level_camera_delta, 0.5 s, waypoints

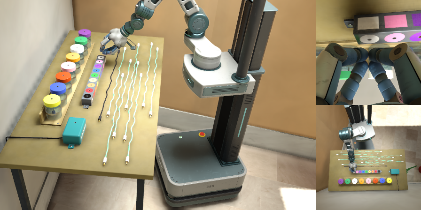R -235 960 1719, -68 73 8, -61 -50 -62, 9, tips 0 -14 158, 13 0 157, 0 14 157, -14 0 158. Base. Camera 1049, 4 61 79, 100 -6 0

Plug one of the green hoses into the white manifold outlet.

R533496496516491494522t500489500i511500500m500511500r489500500 B500500500
